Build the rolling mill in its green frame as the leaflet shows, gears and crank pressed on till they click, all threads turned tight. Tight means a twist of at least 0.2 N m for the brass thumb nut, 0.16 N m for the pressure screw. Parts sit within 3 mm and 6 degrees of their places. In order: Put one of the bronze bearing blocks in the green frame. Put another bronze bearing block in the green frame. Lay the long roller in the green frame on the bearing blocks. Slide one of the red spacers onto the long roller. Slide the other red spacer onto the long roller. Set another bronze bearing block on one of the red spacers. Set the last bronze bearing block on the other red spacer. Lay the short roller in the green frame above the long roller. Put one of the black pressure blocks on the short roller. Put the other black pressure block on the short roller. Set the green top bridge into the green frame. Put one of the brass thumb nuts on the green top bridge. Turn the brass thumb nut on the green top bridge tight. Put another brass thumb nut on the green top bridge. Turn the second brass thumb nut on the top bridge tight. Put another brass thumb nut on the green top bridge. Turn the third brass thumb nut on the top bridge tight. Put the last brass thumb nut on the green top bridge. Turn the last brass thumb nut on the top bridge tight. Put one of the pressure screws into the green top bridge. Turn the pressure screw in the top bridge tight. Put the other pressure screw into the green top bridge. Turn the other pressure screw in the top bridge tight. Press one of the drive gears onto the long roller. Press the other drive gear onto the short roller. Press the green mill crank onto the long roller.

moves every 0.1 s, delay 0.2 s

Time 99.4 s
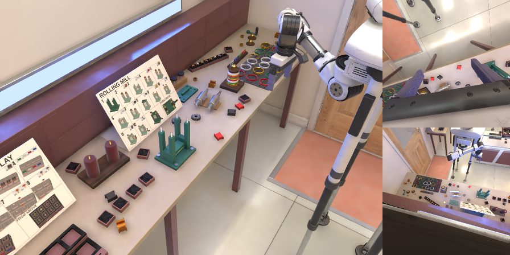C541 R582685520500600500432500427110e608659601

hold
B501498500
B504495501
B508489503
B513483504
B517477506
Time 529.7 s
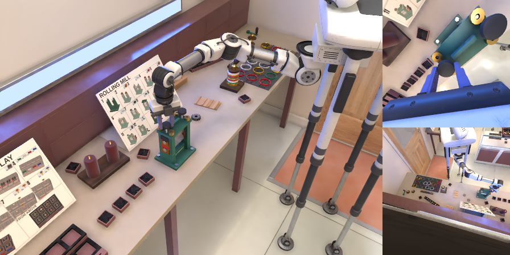C541 R473726506500600499593501537036e537672570

R500500501500501500500
hold
hold
hold
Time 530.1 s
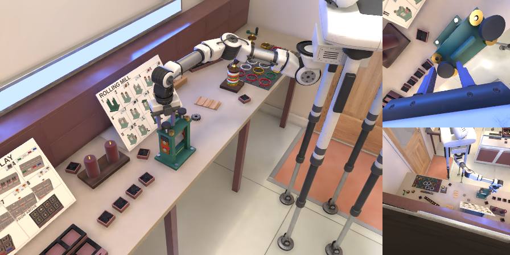C541 R473726506500600500593500536043e537672570

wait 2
R500487501500499500500
R500475505499499500518
R502469520498501500500
R505473536497504499500
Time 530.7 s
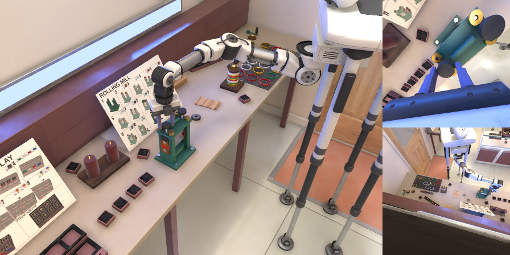C541 R472725506500600500593500536042e537671570

R506478547496505499500
R506484551496506499500
R506490553496506498500
R507494554495506498500
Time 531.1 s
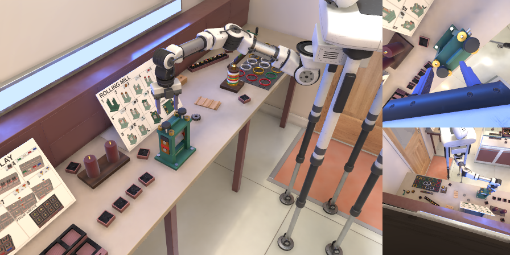C541 R474713519500600496595501533060e541665581

R507500554495506498500
R507506553495507498500
R506519547495507498500
R505530541495507499500
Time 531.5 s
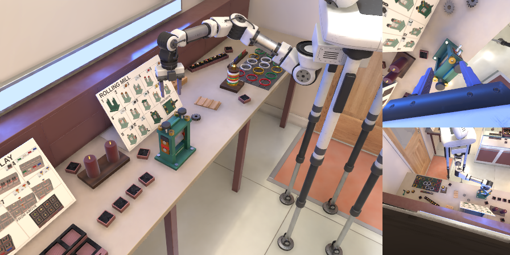C541 R477711541501599489597501524060e549663601

R504541532496506499500
R503547525496506499500
R502551520496506499500
R502552519495506499500
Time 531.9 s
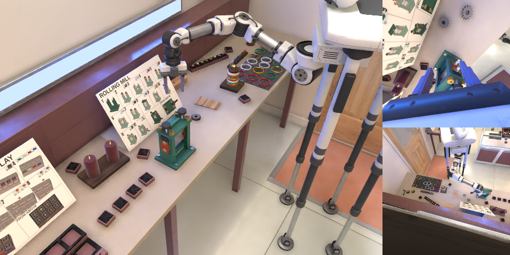C541 R480720557502598483599501515060e556669616

R502552519495506500500
R502551519496507500500
R502550518496506500500
R502547516496505499500
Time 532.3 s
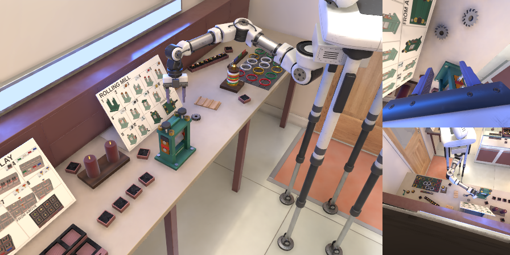C541 R481743566501597475600501506060e559681625

R502537514497504500500
R501526510498504500500
R501514505
hold
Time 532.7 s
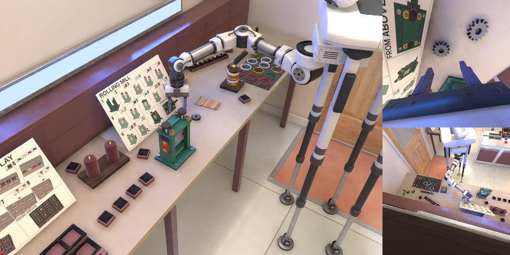C541 R481762573499595470600500498060e562691630

hold
hold
hold
R499502500500504500500
R498504500500508500500
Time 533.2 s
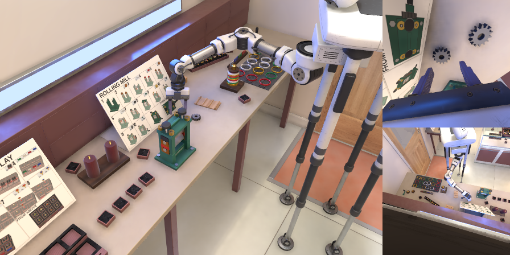C541 R482766574499595469600500496060e563693631

R498507501500513500500
R497509501500517500500
R497511501500519500500e504504504
R497511501500519500500e503502503
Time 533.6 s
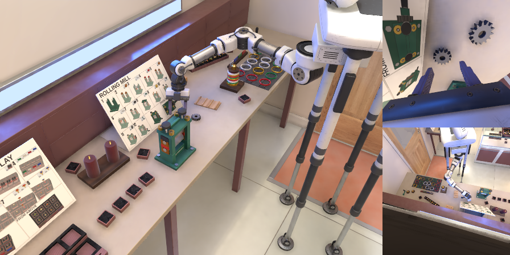C541 R481767574495595470599500486060e563693631

R497512501499517500500
R497513501500513500500
R499516501500508500500
R500517500
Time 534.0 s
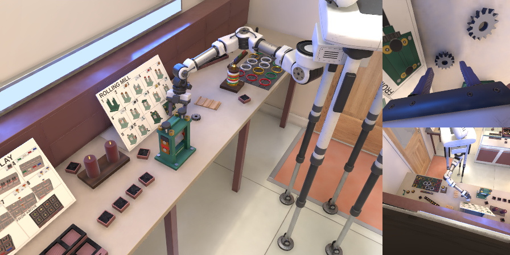C541 R480771575489595471593500463060e565694632

R500512500
hold
R500500500
hold
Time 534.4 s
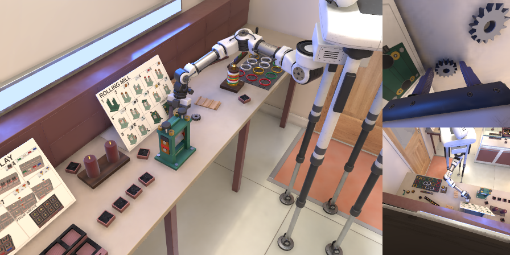C541 R479778575486595472589500454060e564696632

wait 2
R500500500500500500460
R500500500500500500460
R500500500500500500460
hold
R500500500500500500460
R500500500500500500490
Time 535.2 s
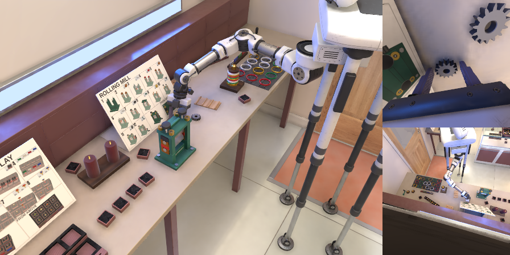C541 R479778575486595472589500454053e564696632

R500500500500500500490
R500500500500500500490
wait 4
R500486500
R500472500501499500500
R501464499504494501500
R503466498507488502500
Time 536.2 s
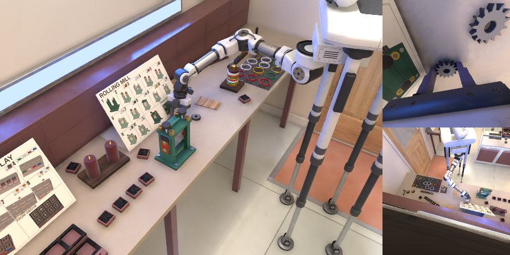C541 R479778575486595472589500454048e564695632

R504474496511481504500
R505483496515476505500
R506488495517473505500
R506488495517473505500
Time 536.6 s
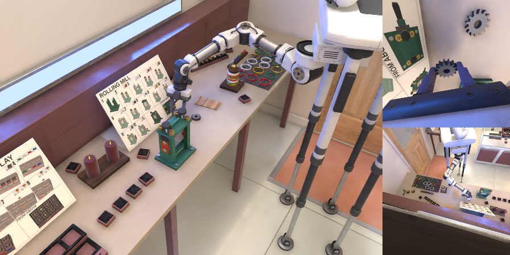C541 R480764575487597478593505465048e564686631

R506488494516473506500
R505489493516473507500
R505489493515473508500
R505490492514472509500
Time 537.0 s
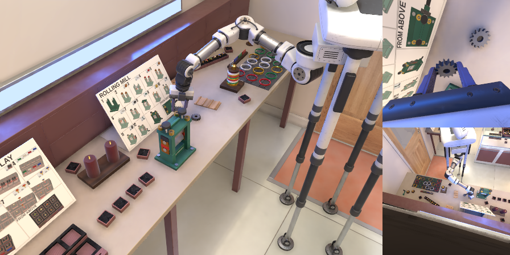C541 R483759572484599498598516510048e562677627

R505492491512472511500e506489501
R505493490510473513500e509503510
R505493488509473515500e512506514
R505494487507473516500
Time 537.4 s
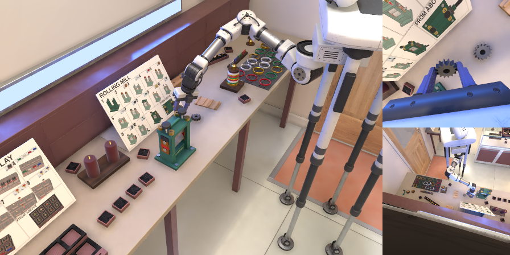C541 R485755569470595509584522550048e563670625

R505496485505472516500
R506497485503472516500
R506499484502473517500
R507499483500473518500e520515520
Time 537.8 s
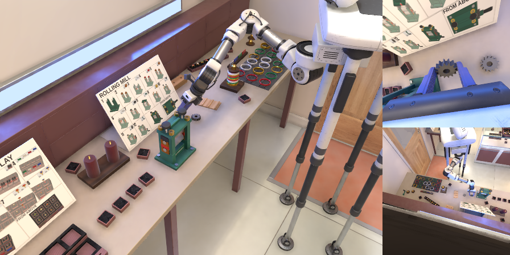C541 R487753564450587504556529577048e568671630

R507500483497472517500
R508501483495472516500
R508502484494472516500
R510504483492472515500e528548521
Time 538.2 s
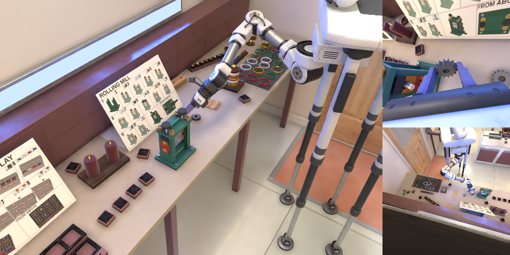C541 R490753556432570479509536593048e576677638

R510505484490472514500e526547517
R510505484489473514500e514529508
R510505485489474513500
R510504486489475512500
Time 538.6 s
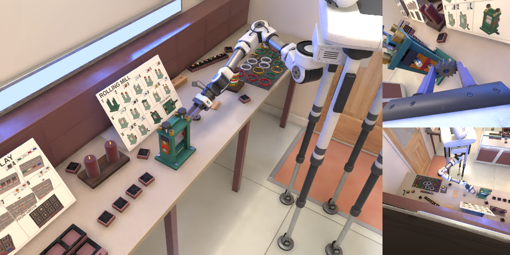C541 R493754549434552445464543583048e587694647

R508504491491480509500
R506502494494486506500
R504501496497493503500
hold
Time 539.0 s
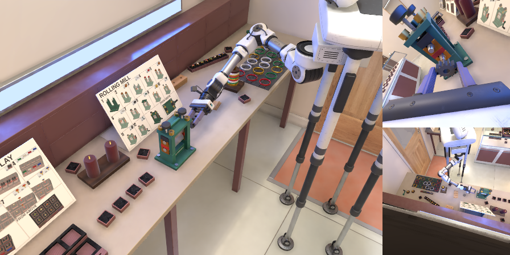C541 R497756544451532419432544559048e585695646

hold
R500499500500500500500
R500499500
hold
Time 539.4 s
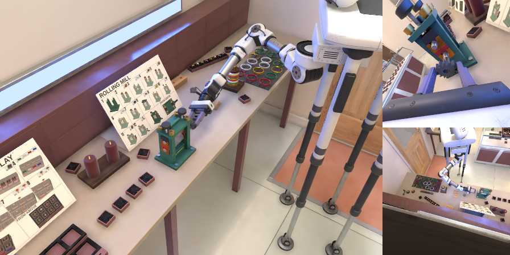C541 R498756543455528415427543553048e584696645

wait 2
R495501496499499500500
R491501492498499499500
R491501490
R494500491
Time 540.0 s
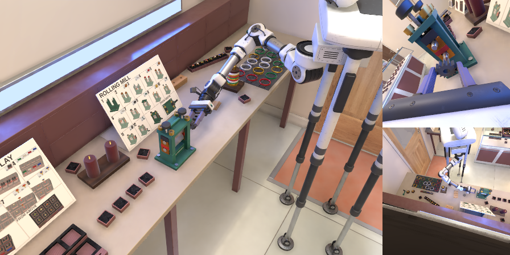C541 R498756543455528415427544553048e583695645

R495500492
R495500494
R497500496
hold
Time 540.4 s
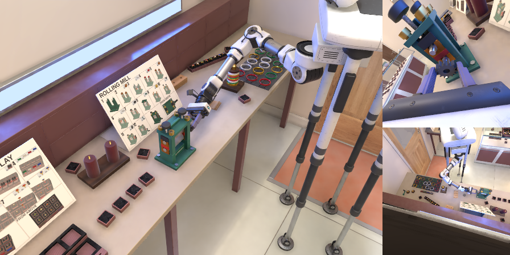C541 R494757539456527414427545552048e579697642

hold
hold
hold
R499500498
R498499497
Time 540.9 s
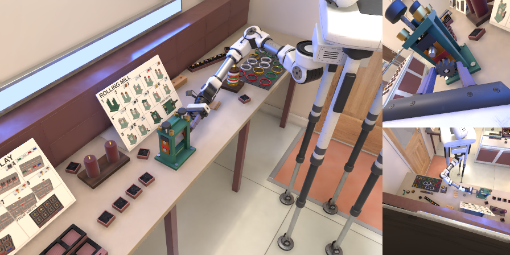C541 R494757538456527414427545552048e578697642

R498499496
R498500496
R497500496
R497500496
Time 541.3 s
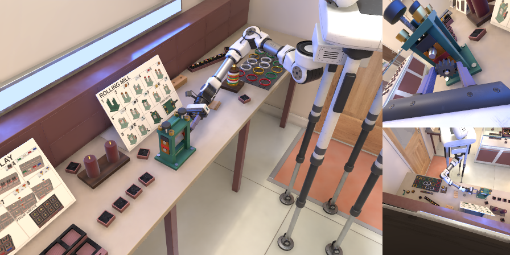C541 R493757536456527414427545552048e577697641

R497500496501500500500
R497499496
R497499496
R498500496
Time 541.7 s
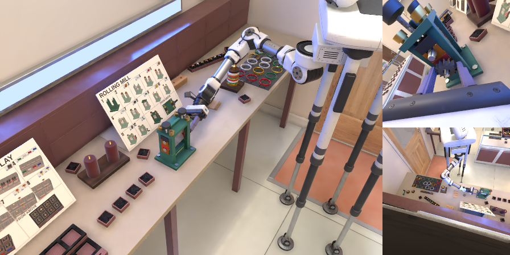C541 R492757535456528415427544552048e575698640

R498500496
R497499495
hold
R498499497500500500500
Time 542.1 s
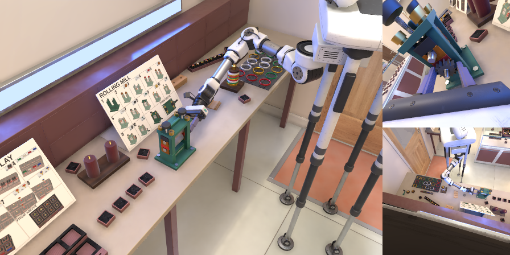C541 R491757534456528415427544552048e574698639

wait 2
R499499499
R501499501
R502499503e501495501
R504499504
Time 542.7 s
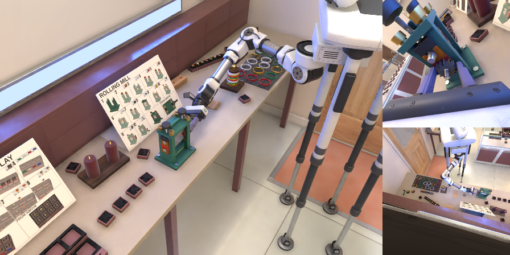C541 R491757534457528414427544552048e574697639

R504499504
hold
hold
R500499500
